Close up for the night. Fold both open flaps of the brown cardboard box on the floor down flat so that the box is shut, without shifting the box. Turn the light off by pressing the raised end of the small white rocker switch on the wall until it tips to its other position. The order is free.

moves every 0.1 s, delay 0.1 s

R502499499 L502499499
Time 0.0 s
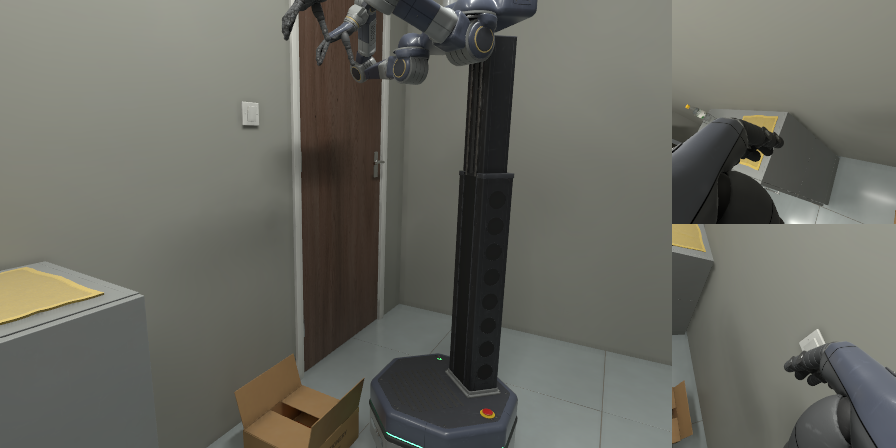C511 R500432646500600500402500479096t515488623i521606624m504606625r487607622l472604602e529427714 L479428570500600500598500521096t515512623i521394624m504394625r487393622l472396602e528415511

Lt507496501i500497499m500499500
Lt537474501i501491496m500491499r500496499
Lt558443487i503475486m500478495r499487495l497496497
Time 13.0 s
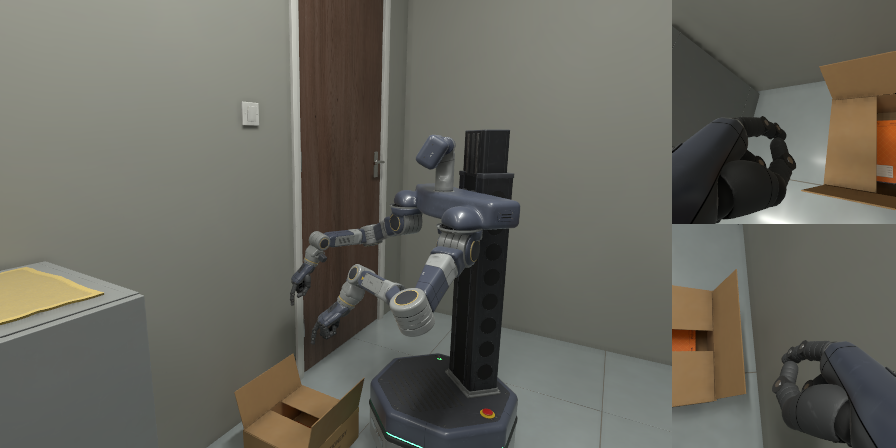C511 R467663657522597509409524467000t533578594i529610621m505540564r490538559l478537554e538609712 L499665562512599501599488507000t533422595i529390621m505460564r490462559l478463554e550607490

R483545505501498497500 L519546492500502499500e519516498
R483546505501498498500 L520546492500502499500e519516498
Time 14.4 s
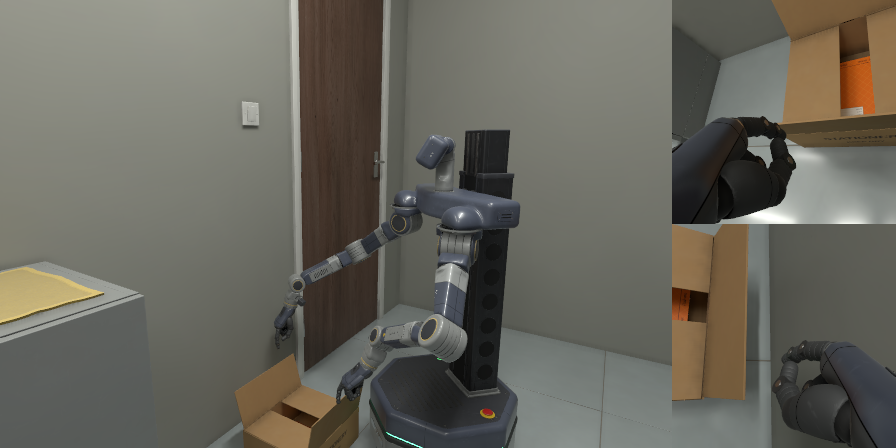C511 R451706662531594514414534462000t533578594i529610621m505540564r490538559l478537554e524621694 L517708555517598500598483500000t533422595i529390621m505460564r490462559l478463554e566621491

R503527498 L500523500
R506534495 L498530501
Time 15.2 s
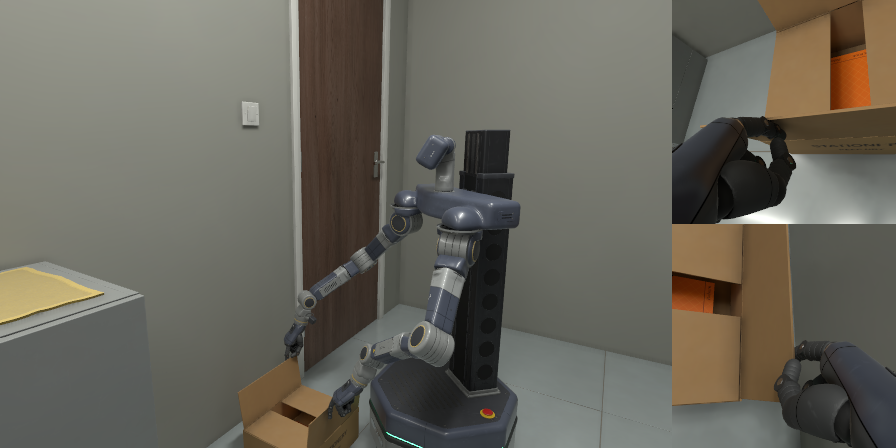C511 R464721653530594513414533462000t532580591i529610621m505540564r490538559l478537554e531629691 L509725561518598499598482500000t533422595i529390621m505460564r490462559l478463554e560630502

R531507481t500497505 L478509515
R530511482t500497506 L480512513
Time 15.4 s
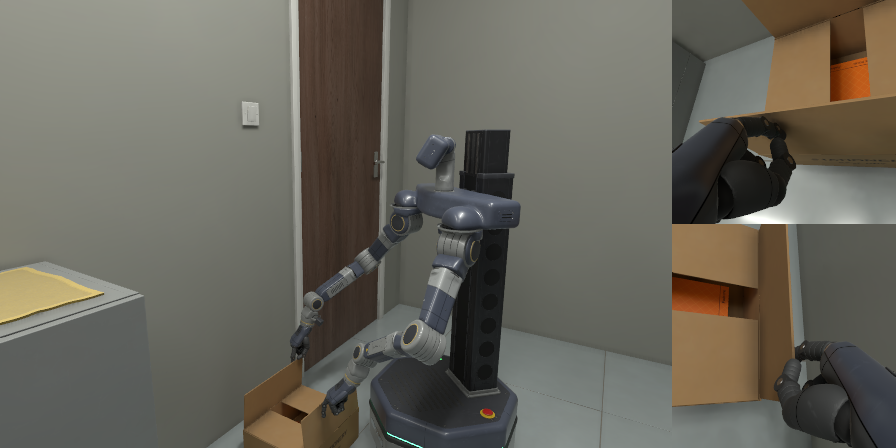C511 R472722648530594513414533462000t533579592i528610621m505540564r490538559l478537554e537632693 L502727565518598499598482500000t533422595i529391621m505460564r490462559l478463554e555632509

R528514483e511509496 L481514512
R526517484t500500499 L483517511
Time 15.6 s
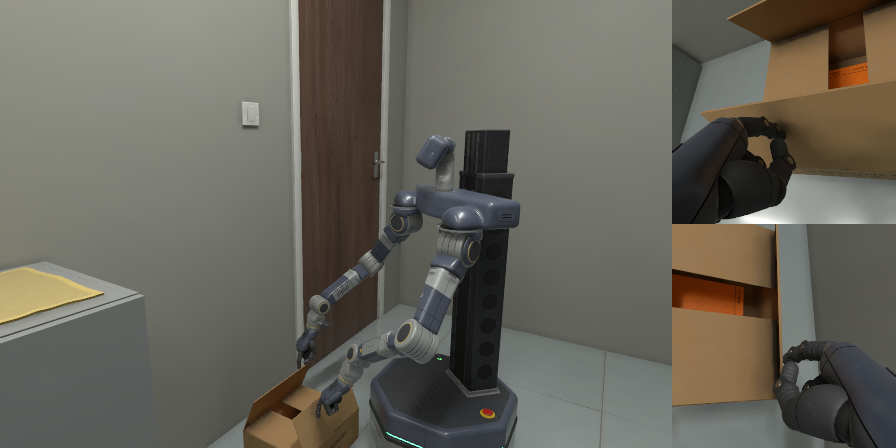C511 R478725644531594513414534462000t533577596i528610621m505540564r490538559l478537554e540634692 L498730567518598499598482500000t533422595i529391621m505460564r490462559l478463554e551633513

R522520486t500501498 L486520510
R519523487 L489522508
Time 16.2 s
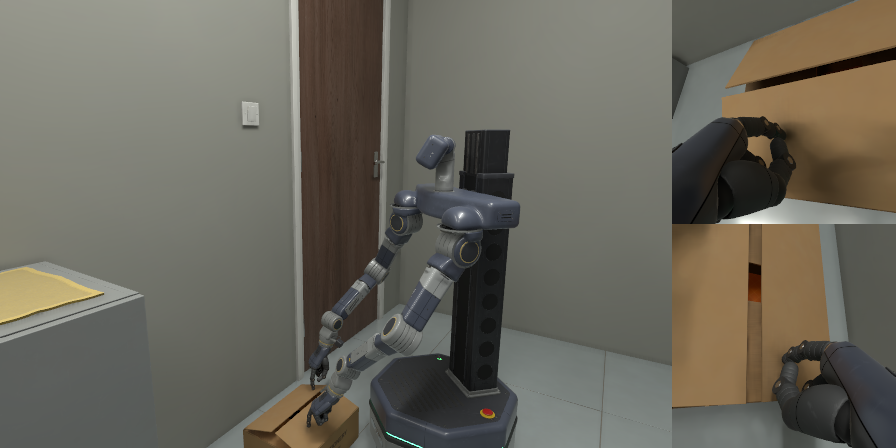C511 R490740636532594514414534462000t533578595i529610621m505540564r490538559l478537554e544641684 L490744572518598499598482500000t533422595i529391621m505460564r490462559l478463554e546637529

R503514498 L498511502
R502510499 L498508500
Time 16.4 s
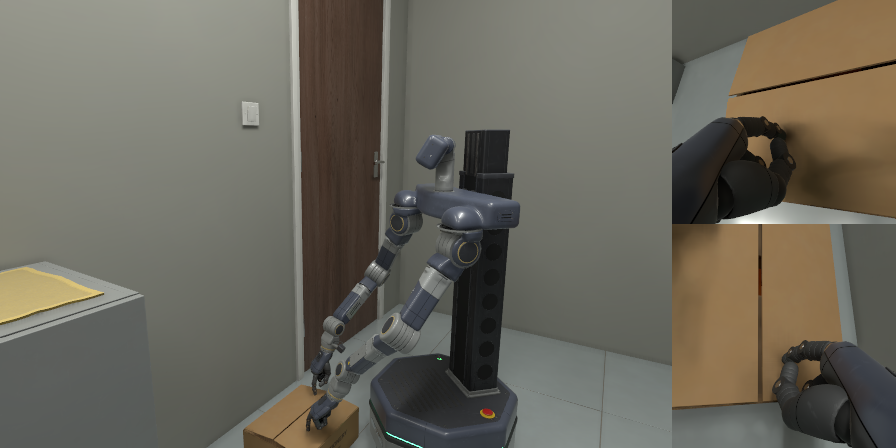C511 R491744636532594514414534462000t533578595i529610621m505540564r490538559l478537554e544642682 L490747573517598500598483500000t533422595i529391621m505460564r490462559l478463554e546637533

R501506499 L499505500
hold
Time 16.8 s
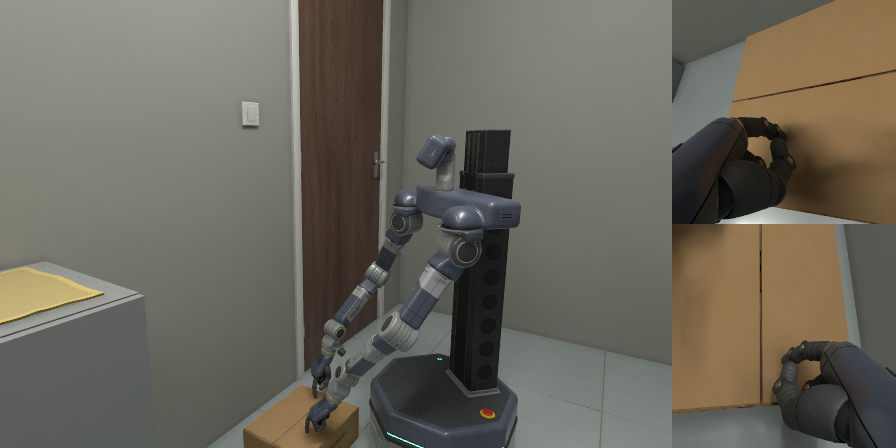C511 R491746636531594513414533462000t533578595i528608622m505540564r490538559l478537554e544642681 L489748573516599500599484500000t533422595i528393622m505460564r490462559l478463554e546638534

Li501497499
R501495501501500500500i501503499 L503498499
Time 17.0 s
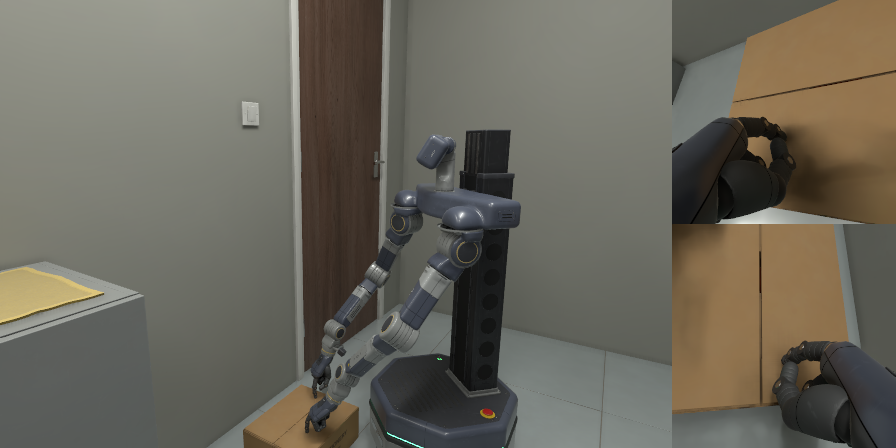C511 R491746636530594513414533462000t533578595i528608622m505540564r490538559l478537554e544642681 L489748573515599500599485500000t533422595i528392622m505460564r490462559l478463554e546638534

R501482501502501502500e510498510 L503489498i501496499
R501466500502503506500i500501499e519497517 L503477497
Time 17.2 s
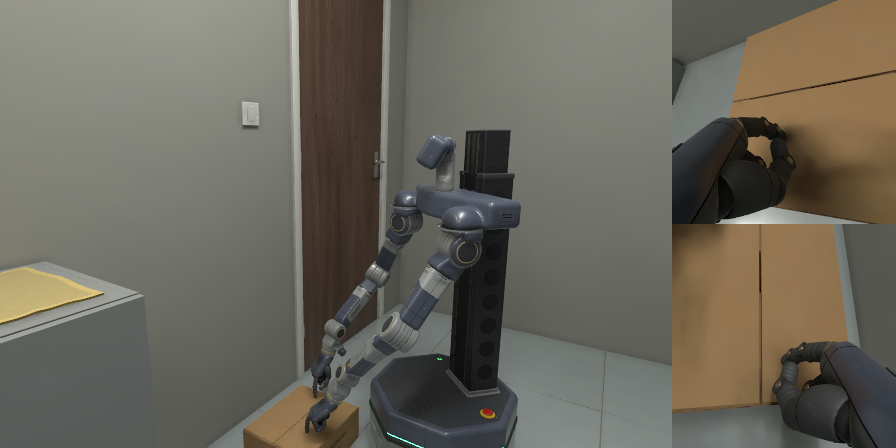C511 R491745636530595513414533462000t533578595i529610622m505540564r490538559l478537554e545642682 L489748573516599500599484500000t533422595i529391621m505460564r490462559l478463554e546638533

R500452501501504509500i500499500 L505468493500500499500i500500501
R498446501501504509500 L507465489i500501500e506489464
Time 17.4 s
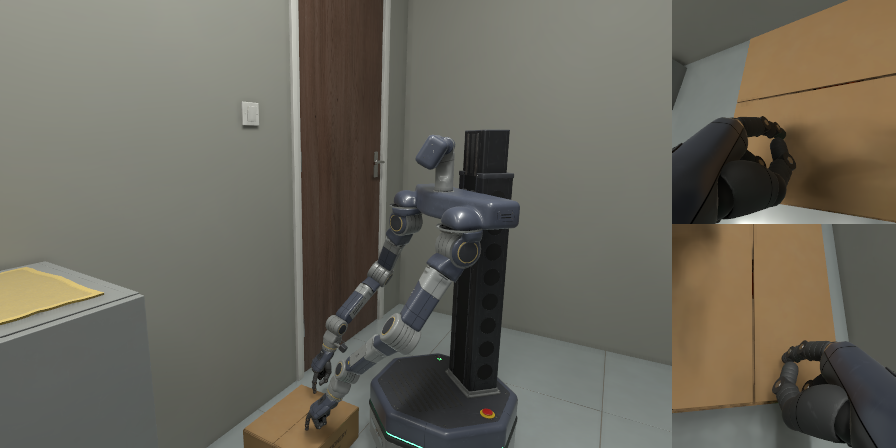C511 R491739636526596514411529464000t533578594i529611621m505540564r490538559l478537554e549642686 L490744572517599500599483500000t533422595i529389621m505460564r490462559l478463554e547637528

R497444501501504509500 L510466485i500502500e508487464
R496445502501505510500 L513470481e512488465
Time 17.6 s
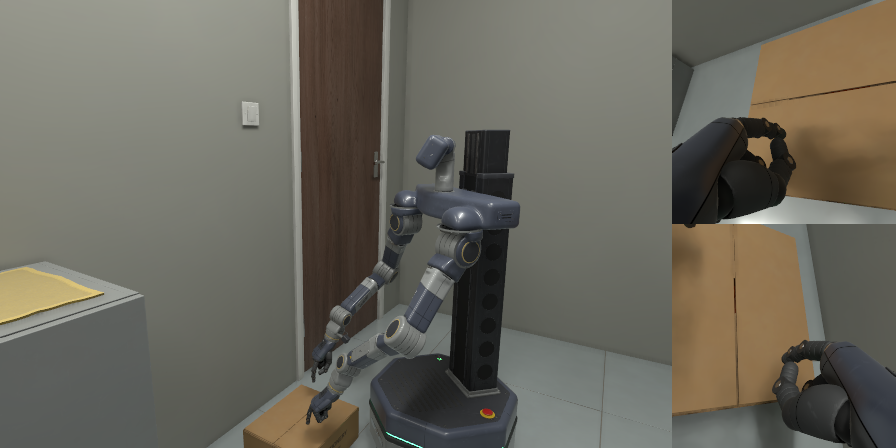C511 R490727636519597513408523467000t533578594i529610621m505540564r490538559l478537554e555641690 L491736570517599500599483500000t533422595i529389622m505460564r490462559l478463554e548635520

R495445502501505510500 L515472478e514488467
R493445502501504510500 L514477479e514488471
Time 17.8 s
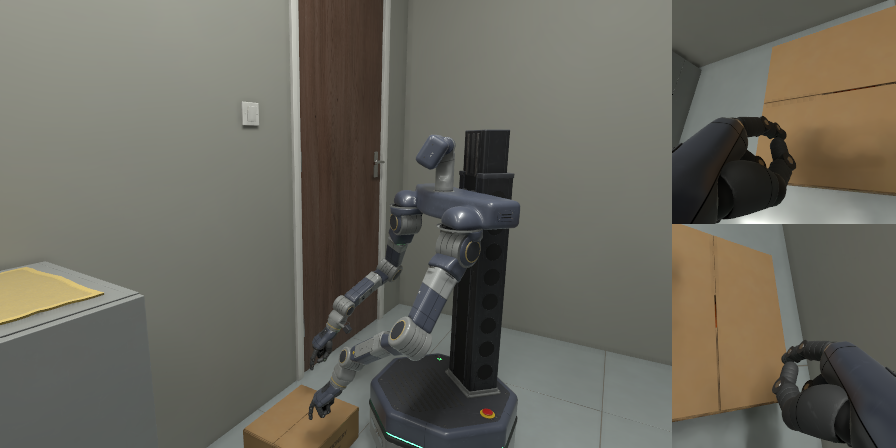C511 R489715636512598513406516470000t533578594i529610621m505540564r490538559l478537554e559639693 L494730566517599500599483500000t533422595i529390621m505460564r490462559l478463554e551632512

R492445502501504510500 L511483483e511490478
R491446502501505510500 L508490489e506493486
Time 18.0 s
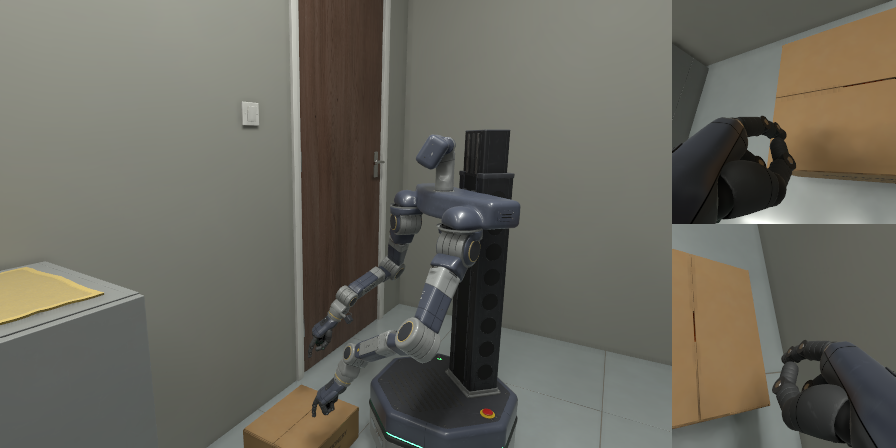C511 R486700637503599513404507474000t533578594i529610621m505540564r490538559l478537554e562638696 L498723560517599500599483500000t533422595i529390621m505460564r490462559l478463554e556629504

R491446503502505510500 L504495495e502496494
R491446502502504510500
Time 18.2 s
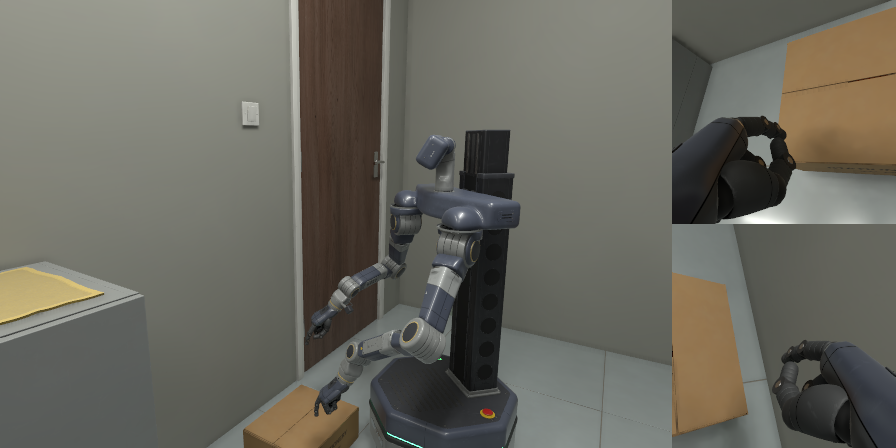C511 R484688637496599514402499478000t533578594i529610621m505540564r490538559l478537554e563637696 L499722558517598500598483500000t533422595i529390621m505460564r490462559l478463554e557628502

R490447502501504510500
R490447502501504510500
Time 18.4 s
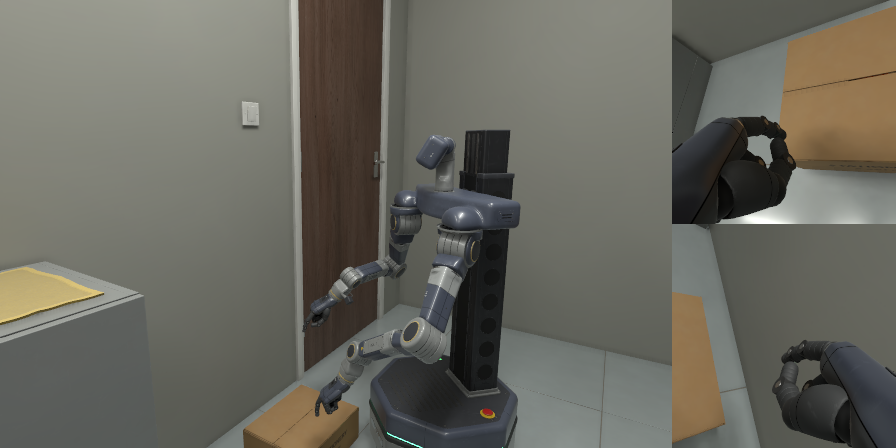C511 R482677638489598516402492481000t533578594i529610621m505540564r490538559l478537554e562638696 L499722558517598500598482500000t533422595i529390621m505460564r490462559l478463554e556628502

R490447502501504510500
R491447502501504511500
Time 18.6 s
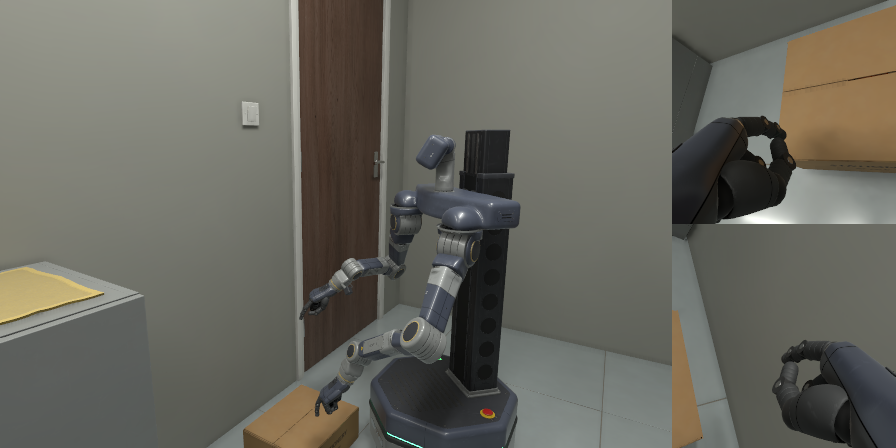C511 R479665638482597516402485484000t533578594i529610621m505540564r490538559l478537554e560639694 L499722558518598500598482500000t533422595i529390621m505460564r490462559l478463554e556628502

R491447502501505511500
R490447502501505510500
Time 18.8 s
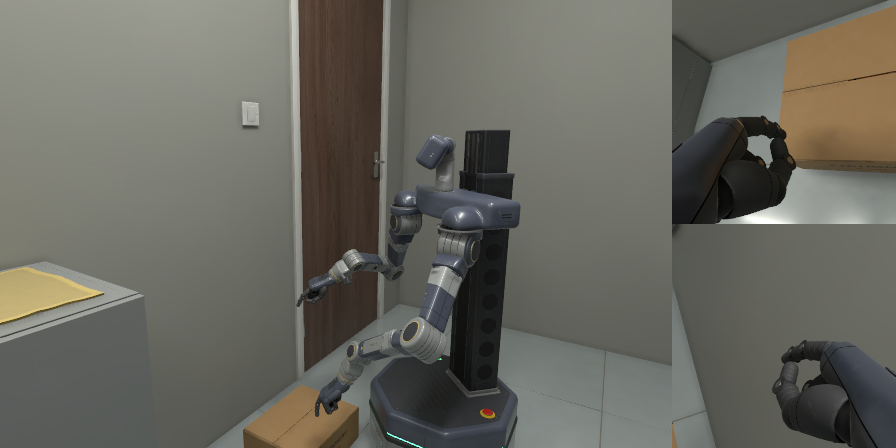C511 R477653639475595518404477487000t533578594i529610621m505540564r490538559l478537554e557640692 L499722558518598500598482500000t533422595i529390621m505460564r490462559l478463554e556628502

R490448502501504510500
R490447502501504511500e464492495
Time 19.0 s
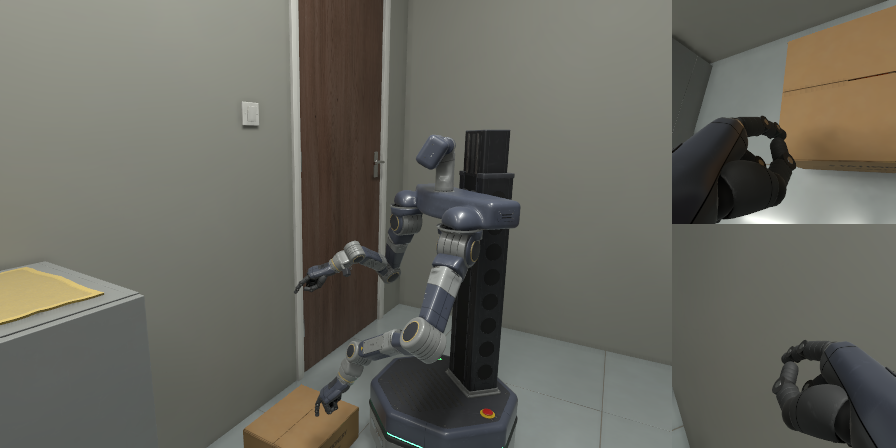C511 R474642639469593519405470490000t533578594i529610621m505540564r490538559l478537554e551640689 L499722558518598500598482500000t533422595i529390621m505460564r490462559l478463554e556628502

R490447502501505511500e457485499
R490447502501505511500e455480499
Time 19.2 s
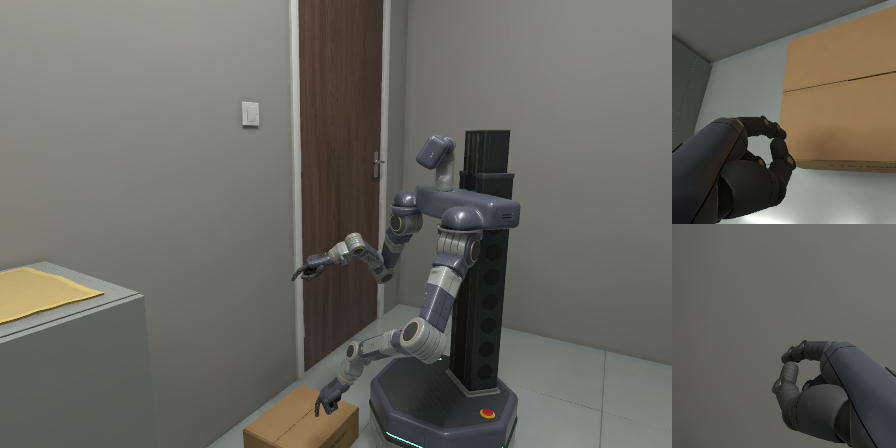C511 R472630640462590521408463493000t533578594i529610621m505540564r490538559l478537554e542637689 L499722558518598500598482500000t533422595i529390621m505460564r490462559l478463554e556628502

R491447502501504511500e456476497
R491447502501504510500e457473496
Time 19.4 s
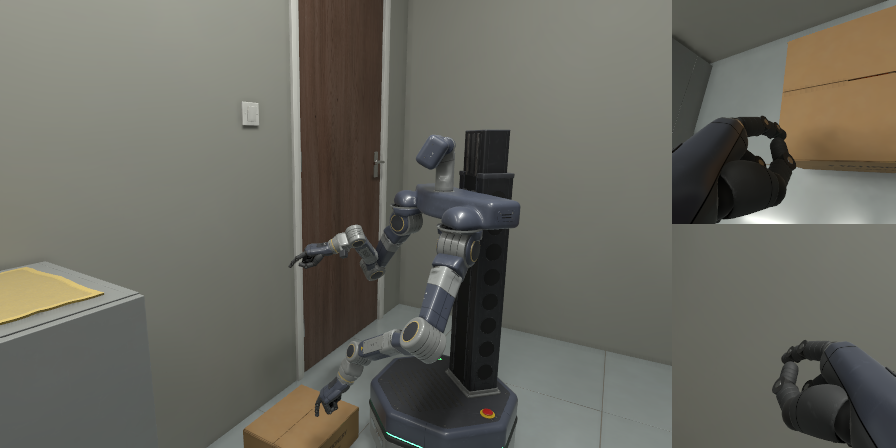C511 R469618640456587523411455496000t533578594i529610621m505540564r490538559l478537554e532632688 L499722558518598500598482500000t533422595i529390621m505460564r490462559l478463554e556628502

R490447502501505510500e458470495
R490447502501505511500e462468494
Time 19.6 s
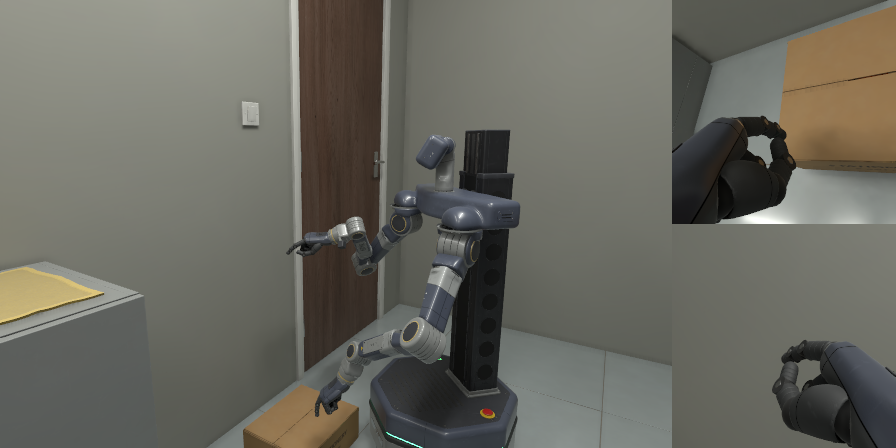C511 R467607641450583525414449499000t533578594i529610621m505540564r490538559l478537554e523626687 L499722558518598500598482500000t533422595i529390621m505460564r490462559l478463554e556628502

R490448502502504511500e467468494
R490447502502504511500e470466494
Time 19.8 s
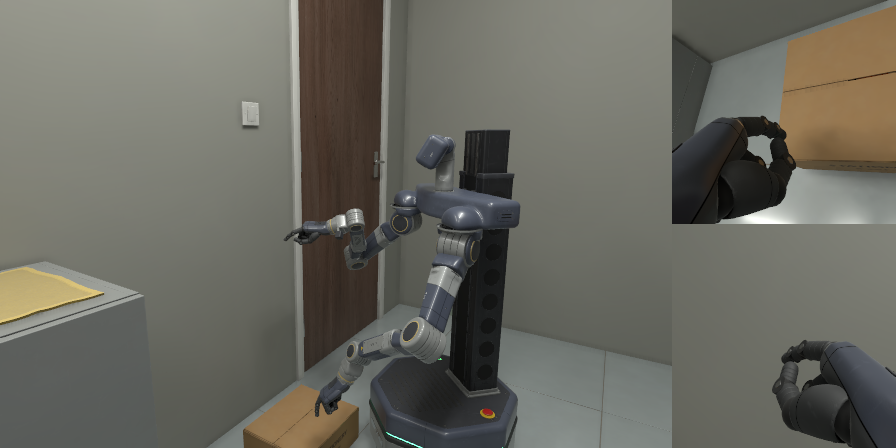C511 R464595641445579527418442502000t533578594i529610621m505540564r490538559l478537554e515619686 L499722558518598500598482500000t533422595i529390621m505460564r490462559l478463554e556628502

R490447502501505510500e472464493
R491447502501505510500e476465493
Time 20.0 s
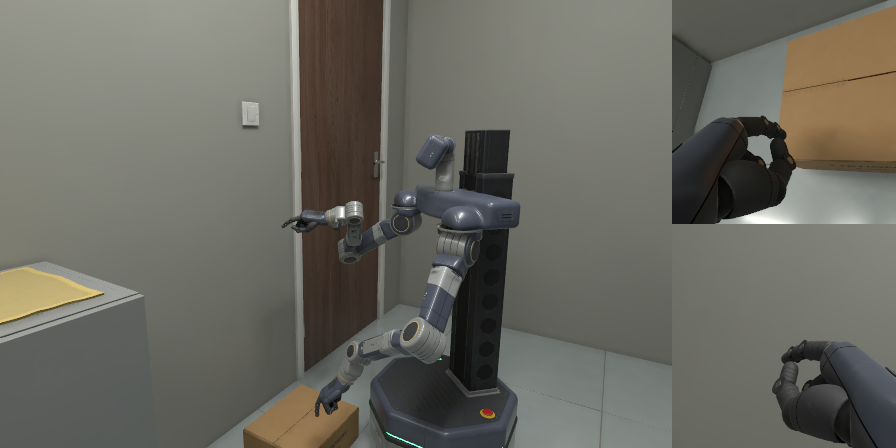C511 R462583642440574530423436503000t533578594i529610621m505540564r490538559l478537554e509610684 L499722558518598500598482500000t533422595i529390621m505460564r490462559l478463554e556628502

R491448502501504511500e481466494
R490448502501504511500e484468494
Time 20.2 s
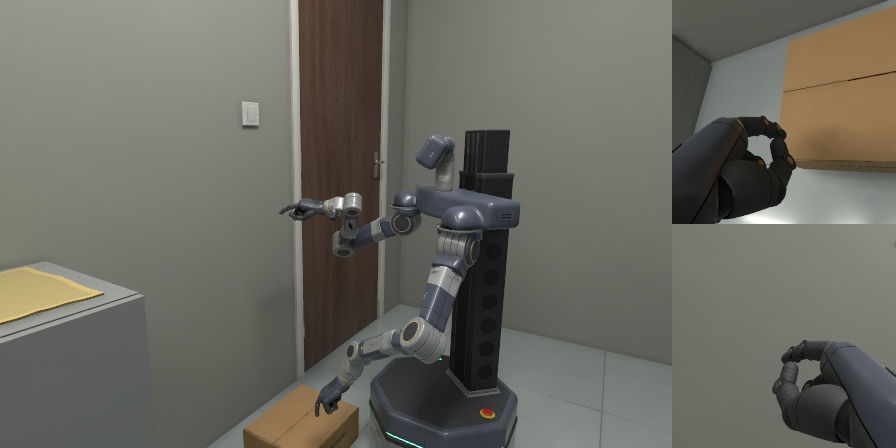C511 R459572642435569532428431506000t533578594i529610621m505540564r490538559l478537554e504603683 L499722558518598500598482500000t533422595i529390621m505460564r490462559l478463554e556628502

R490447502501504511500e487467494
R490447502501505511500e489466495
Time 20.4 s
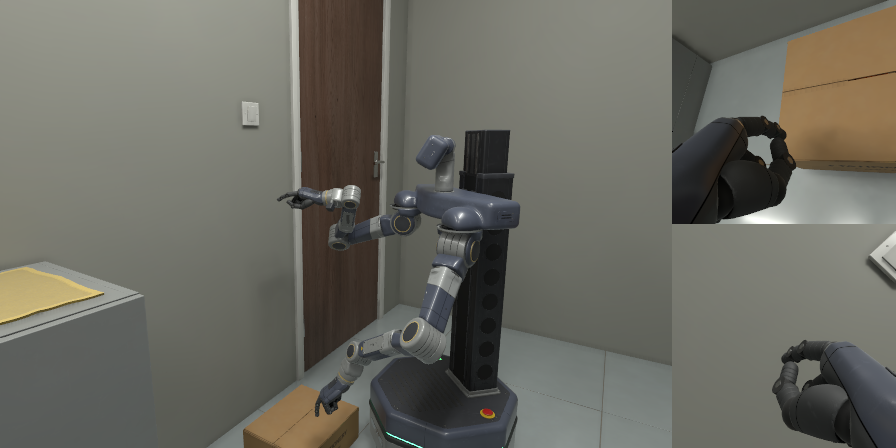C511 R457560643431564535434425507000t533578594i529610621m505540564r490538559l478537554e501595681 L499722558518598500598482500000t533422595i529390621m505460564r490462559l478463554e556628502

R490448502501505511500e491469495
R490448502501504511500e493471494
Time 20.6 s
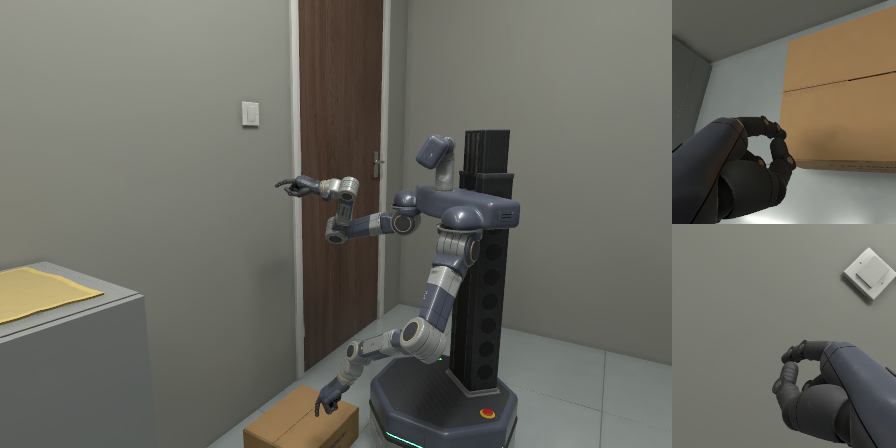C511 R454548644428558538441420509000t533578594i529610621m505540564r490538559l478537554e499588680 L499722558518598500598482500000t533422595i529390621m505460564r490462559l478463554e556628502

R490447503501504511500e495471495
R490448504501504511500e496472495
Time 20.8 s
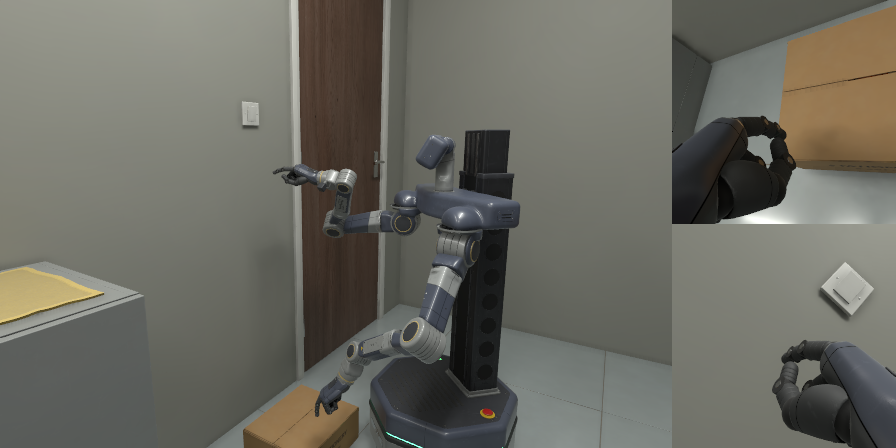C511 R452540644425554540446417510000t533578594i529610621m505540564r490538559l478537554e498585679 L499722558518598500598482500000t533422595i529390621m505460564r490462559l478463554e556628502

R489448504501504511500e498474496
R489449505501505511500e499474495
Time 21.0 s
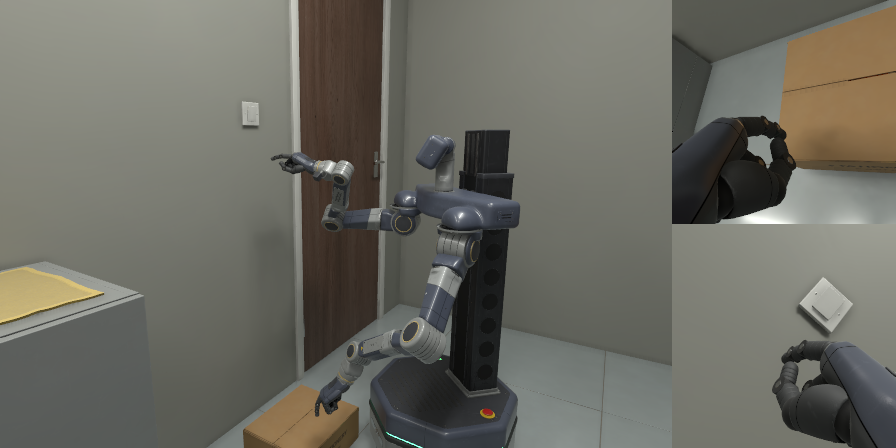C511 R449525645422546543454412512000t533578594i529610621m505540564r490538559l478537554e497575677 L499722558518598500598482500000t533422595i529390621m505460564r490462559l478463554e556628502

R489449506501505511500e500474494
R488449506501504511500e501477495
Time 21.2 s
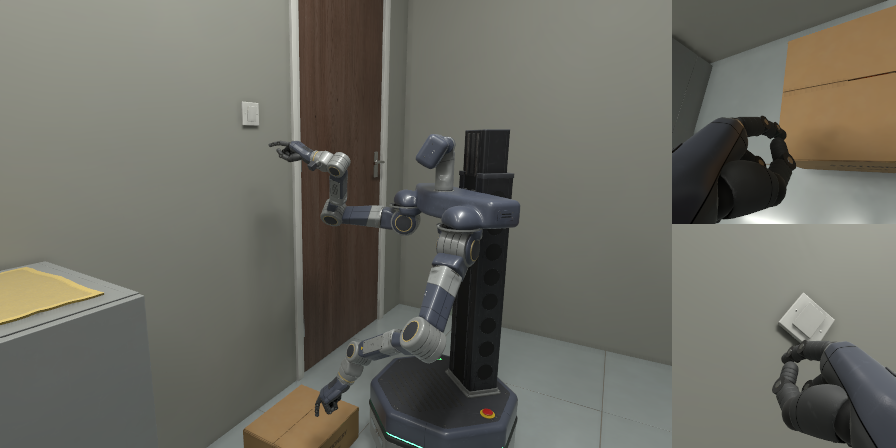C511 R446514646421540547462408513000t533578594i529610621m505540564r490538559l478537554e497569676 L499722558518598500598482500000t533422595i529390621m505460564r490462559l478463554e556628502

R488448507502504511500e502476494
R489454507502504510500e502479493
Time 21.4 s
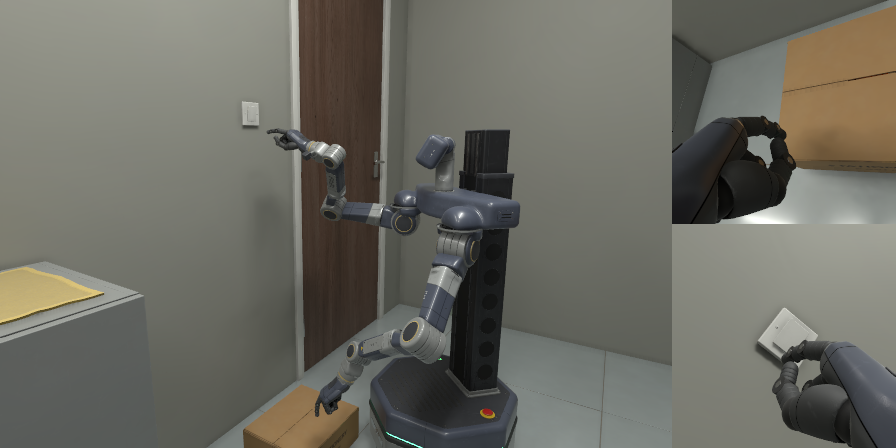C511 R444505647420535549467406513000t533578594i529610621m505540564r490538559l478537554e497566675 L499722558518598500598482500000t533422595i529390621m505460564r490462559l478463554e556628502

R491464506501503508500e502484495
R494477504500501506500e502490498
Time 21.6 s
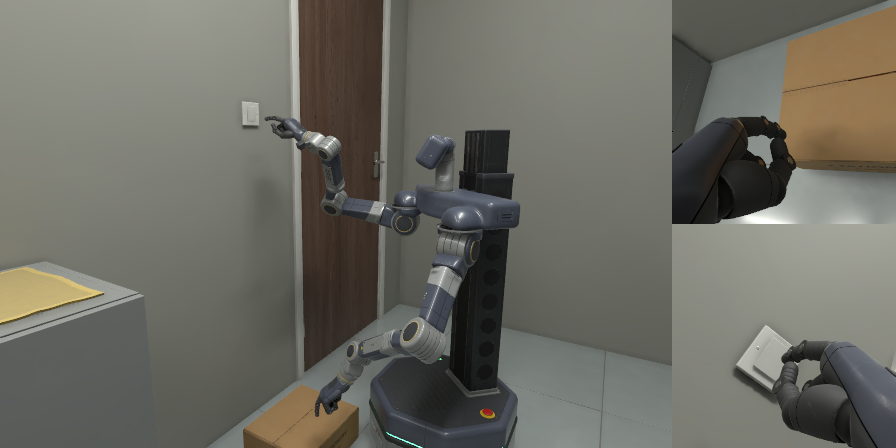C511 R441492649419527552476404513000t533578594i529610621m505540564r490538559l478537554e498559673 L499722558518598500598482500000t533422595i529390621m505460564r490462559l478463554e556628502

R499490502e501497500
R501498500
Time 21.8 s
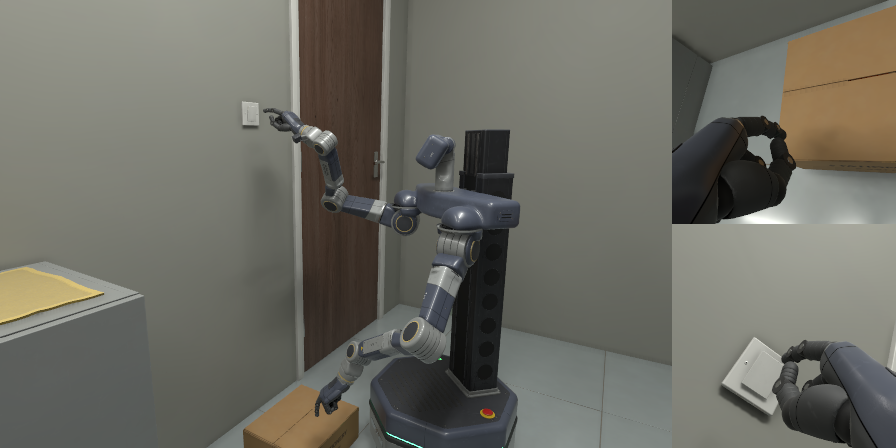C511 R439488650419525553479403514000t533578594i529610621m505540564r490538559l478537554e499558673 L499722558518598500598482500000t533422595i529390621m505460564r490462559l478463554e556628502

hold
hold
hold
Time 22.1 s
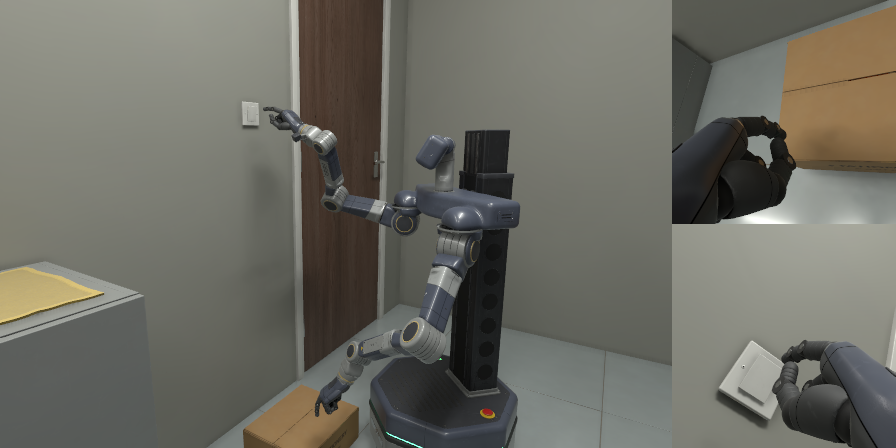C511 R439488650418524552480403513000t533578594i529610621m505540564r490538559l478537554e499558673 L499722558518598500598482500000t533422595i529390621m505460564r490462559l478463554e556628502

hold
R502499500
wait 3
R492499508
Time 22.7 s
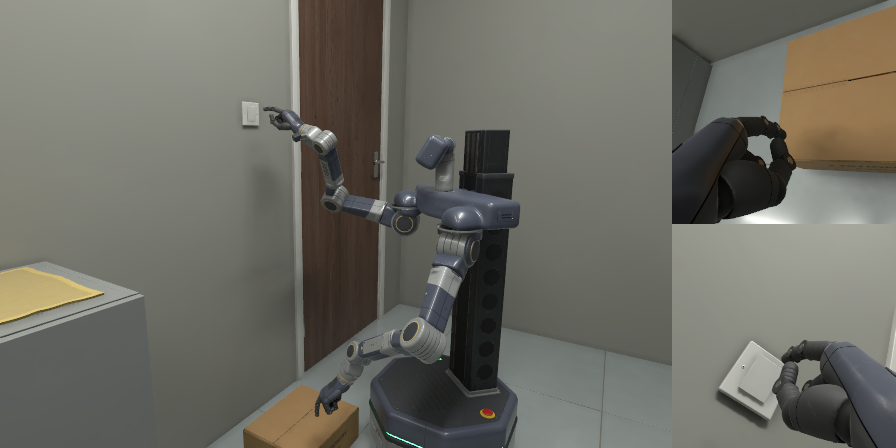C511 R440488650418524552480403513000t533578594i529610621m505540564r490538559l478537554e499558673 L499722558518598500598482500000t533422595i529390621m505460564r490462559l478463554e556628502

R482498514
R478499517
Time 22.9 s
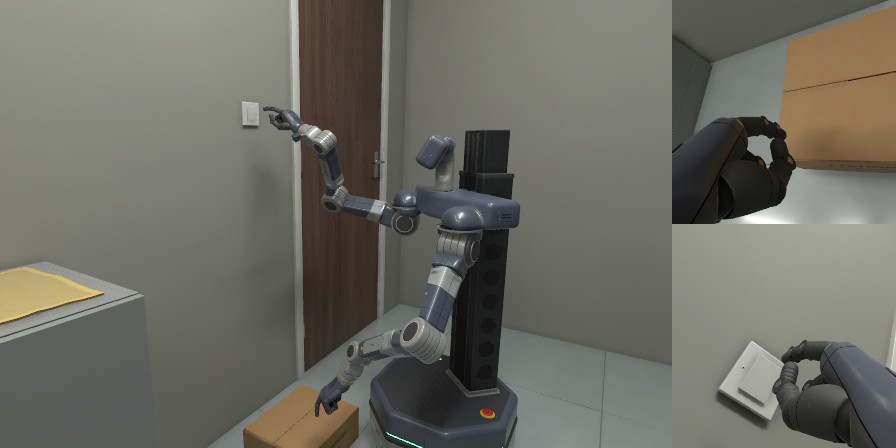C511 R437488652418524553480403513000t533578594i529610621m505540564r490538559l478537554e499559674 L499722558518598500598482500000t533422595i529390621m505460564r490462559l478463554e556628502

R481498515
R486498511
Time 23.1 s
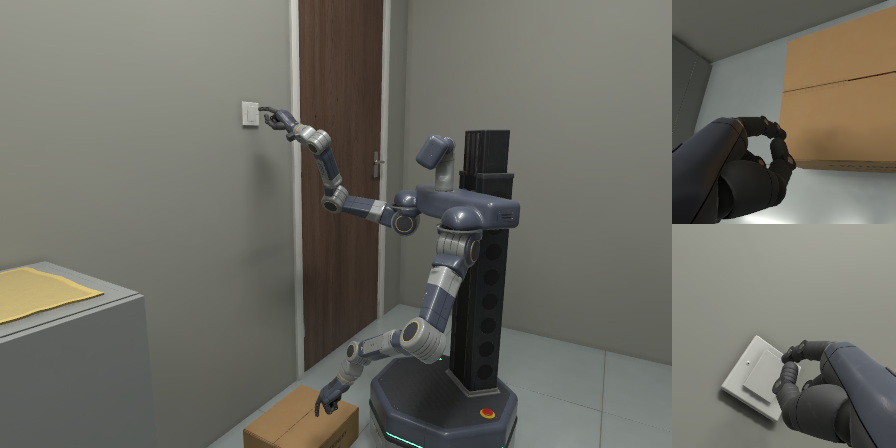C511 R432488656419525553479403513000t533578594i529610621m505540564r490538559l478537554e499559674 L499722558518598500598482500000t533422595i529390621m505460564r490462559l478463554e556628502

R491499507
R493499505
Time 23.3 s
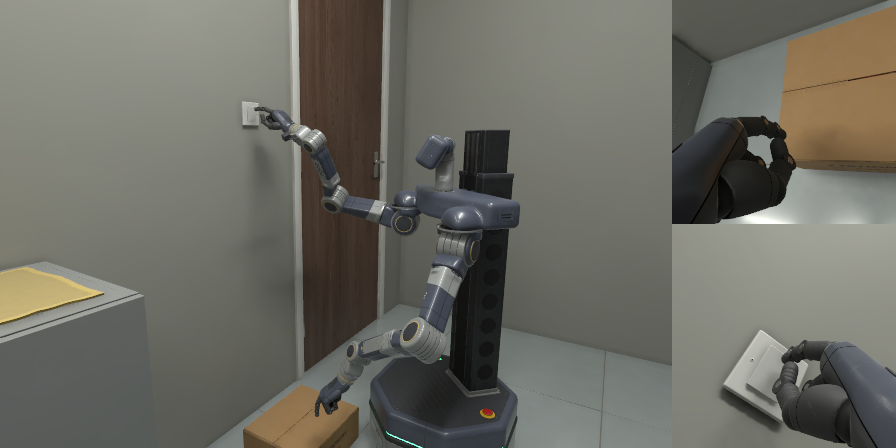C511 R429488658418525552479403513000t533578594i529610621m505540564r490538559l478537554e499560675 L499722558518598500598482500000t533422595i529390621m505460564r490462559l478463554e556628502

R494499505
R496500504
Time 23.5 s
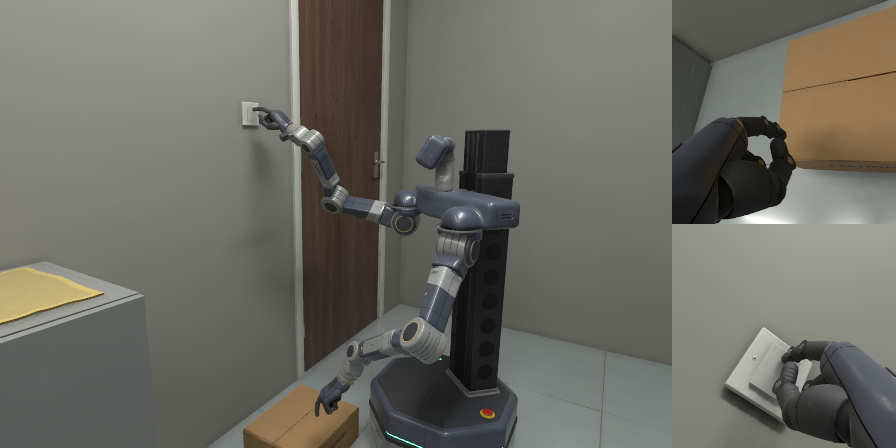C511 R428487658418524552480403513000t533578594i529608622m505540564r490538559l478537554e499560675 L499722558518598500598482500000t533422595i529390621m505460564r490462559l478463554e556628502

R498502503
R507501496
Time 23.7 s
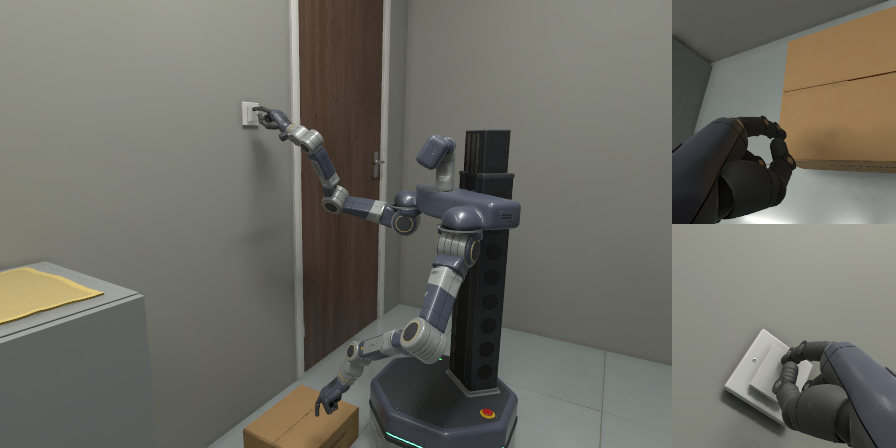C511 R427487659418524552480403513000t533578594i529609621m505540564r490538559l478537554e499560675 L499722558518598500598482500000t533422595i529390621m505460564r490462559l478463554e556628502

R519500488i500501500
R530498481e500495496
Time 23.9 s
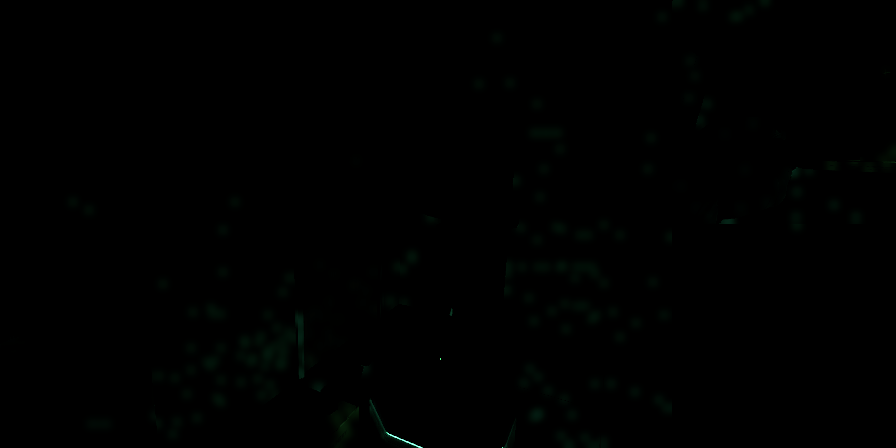C511 R429488658418524553480403513000t533578594i529610621m505540564r490538559l478537554e499560674 L499722558518598500598482500000t533422595i529390621m505460564r490462559l478463554e556628502

R535498478i499500500e500492494
R536499477i500499500e499492491
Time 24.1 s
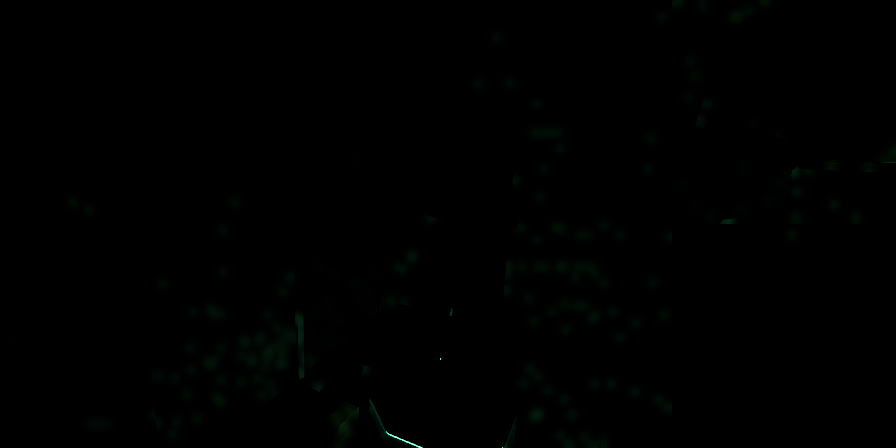C511 R436488653418524552480403513000t533578594i529611621m505540564r490538559l478537554e499558674 L499722558518598500598482500000t533422595i529390621m505460564r490462559l478463554e556628502

R534500478e499492490
R526500483e499494491
